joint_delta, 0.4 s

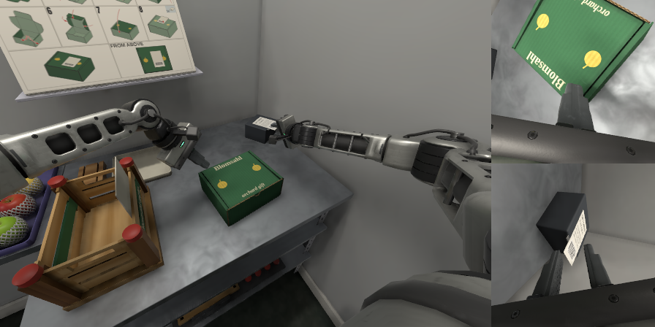R joints 57 58 -75 76 10 -21 147, 656 -409 117, 91 -5 -40, 40 27 88, 30. L joints 86 7 -94 60 -70 59 -101, 536 -90 146, 1 -53 -85, -54 71 -45, 0. Torso joints 474. Base. Head -24 41. Camera 117 -35 504, 68 -31 -66, -41 -91 0

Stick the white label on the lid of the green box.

R516488471409543586465500 L500500500500500500500500 B500500500
